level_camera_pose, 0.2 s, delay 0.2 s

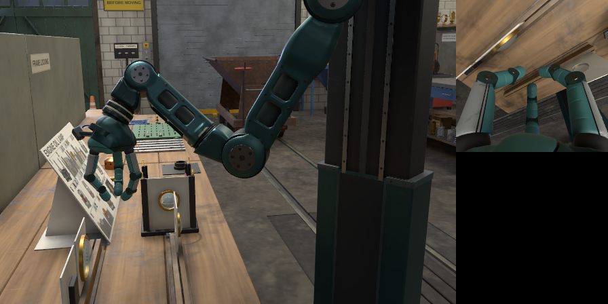R -238 302 911, 0 100 -1, 82 0 57, 26, tips 0 -21 152, 19 11 152, -19 11 152. Base. Camera 517, 0 23 97, 100 1 0
R441576478500600499582500557026t500500500i500500500m500500500 B500500500

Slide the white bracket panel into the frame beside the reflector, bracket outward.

R433575448500600500554500584026
